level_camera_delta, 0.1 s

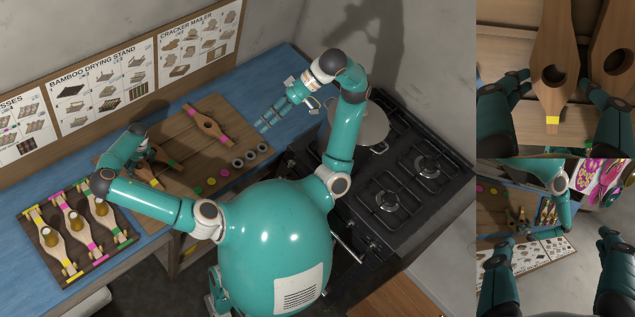R 210 964 777, -62 75 -25, -29 -51 -81, 126, tips 0 -75 146, 12 74 147, -12 74 147. L -183 1564 951, 0 100 -1, 73 0 68, 75, tips 0 46 145, 12 -45 147, -12 -45 147. Base. Camera 1600, 11 83 54, 99 -13 0

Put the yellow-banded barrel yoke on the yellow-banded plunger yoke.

R500500500i500500500m500500500 L493503508500500500501t500501500i500500500m500500500 B500500500
